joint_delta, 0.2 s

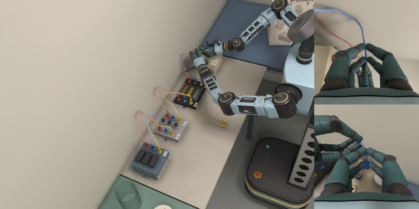R joints 96 53 -123 108 -12 -42 -172, 640 -192 164, 94 20 -29, 28 -92 26, 0, tips 19 -6 131, 19 6 132, -19 11 130, -19 -10 131. L joints 67 5 -92 54 -93 -20 -6, 678 -141 178, 68 -73 5, 5 11 99, 0, tips 18 4 132, 19 -10 132, -19 -8 133, -19 8 132. Torso joints 682. Base. Camera 1 1263 1615, 38 -51 -77, -88 -45 -13

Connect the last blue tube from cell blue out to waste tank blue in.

R500500500500500500500501t499533475i500454457m500458464r500543463 Lt500498497i500509495m500508495r500492495 B500500500
